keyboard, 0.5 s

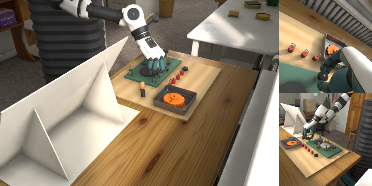R 62 488 871, 0 100 0, 69 0 -73, 22, tips 15 28 125, 24 65 126, 6 66 125, -10 40 66, -21 39 60. Base. Camera 550, 0 56 83, 100 -1 0

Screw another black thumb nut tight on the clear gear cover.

> d1 e37 x22 thumb 4 31 -12 index -2 -15 -6 middle -1 -15 -6 ring 0 0 -5 little 0 0 -3
